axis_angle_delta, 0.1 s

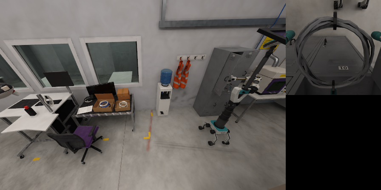R 480 -210 1023, -1 -1 -100, 50 87 -1, 175, tips 0 -96 198, 81 49 199, -85 50 197. Base. Camera -1254 1696 2180, 82 -3 -57, -5 -100 -2

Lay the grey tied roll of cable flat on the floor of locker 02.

position: 5.1 1.5 -1.3; rotation: 0.64 -0.77 0.08 0.3; gripper: 16.5; thumb: -0.4 3.2 0.7; index: -6.7 -2.6 0.5; middle: 7.6 -3.8 0.5
base: 0.0 0.0 0.0
